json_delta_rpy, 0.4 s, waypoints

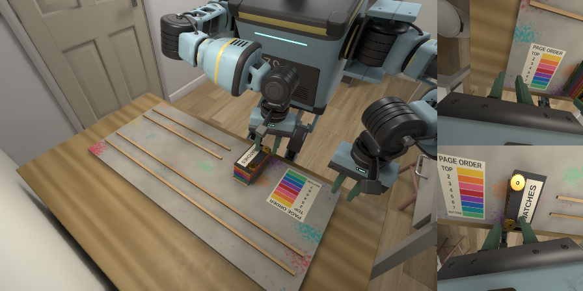R 396 112 87, 1 -1 -100, 36 -93 1, 39. L 431 332 103, 1 -1 -100, -2 -100 1, 24. Base. Camera 833 277 561, -55 -43 -72, -60 80 -2

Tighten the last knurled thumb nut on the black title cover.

{"right": {"position": {"x": -0.2, "y": 0.0, "z": -1.1}, "rotation": {"roll": -0.2, "pitch": 0.0, "yaw": 9.5}, "grip": 0.18}, "left": {"position": {"x": -0.2, "y": 0.1, "z": -0.1}}, "base": {"forward": 0.0, "left": 0.1, "turn_left": 0.0}}
